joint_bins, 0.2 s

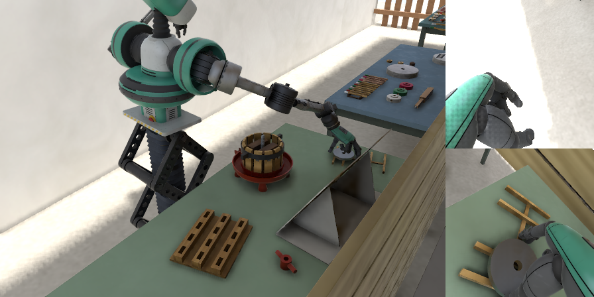R joints 59 48 -81 53 40 -62 98, 547 -517 783, 0 0 -100, 29 -96 0, 96, tips 15 -12 123, 24 106 124, 6 106 126, -10 40 66, -22 39 60. L joints 35 65 0 103 54 -96 27, 482 467 1154, -1 -1 -100, -94 -34 1, 22, tips 15 -21 124, 15 -73 125, 7 -43 74, -10 -40 66, -21 -39 59. Torso joints 323. Base. Camera -825 -1187 1695, 59 62 -52, 71 -70 -3

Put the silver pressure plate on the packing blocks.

128 128 128 128 128 128 128 255 128 130 128 128 125 128 128 126 128 128 128 128 128 128 128 128 128 128 128 128 128 128 60 128 128 128 128 128 128 128 128 128 128 128 128 128 128 128 128 128 128 128
